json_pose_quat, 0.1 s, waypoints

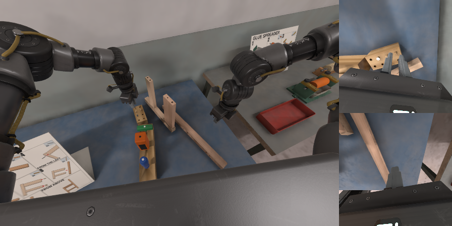R 384 -277 154, 0 0 -100, 46 -89 0, 0. L 583 142 99, 0 0 -100, 96 -28 0, 18. Base. Camera 121 -9 656, 55 -8 -83, -14 -99 0
{"right": {"position": [0.384, -0.277, 0.154], "rotation": [0.001, -0.972, -0.237, -0.002], "gripper": 0.000}, "left": {"position": [0.583, 0.142, 0.099], "rotation": [0.002, -0.799, -0.601, 0.001], "gripper": 0.018}, "base": [0.000, 0.000, 0.000]}

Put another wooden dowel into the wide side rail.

{"right": {"position": [0.369, -0.297, 0.135], "rotation": [-0.003, -0.963, -0.270, 0.000]}, "left": {"position": [0.583, 0.141, 0.099], "rotation": [0.002, -0.799, -0.601, 0.000]}, "base": [0.000, 0.000, -0.001]}
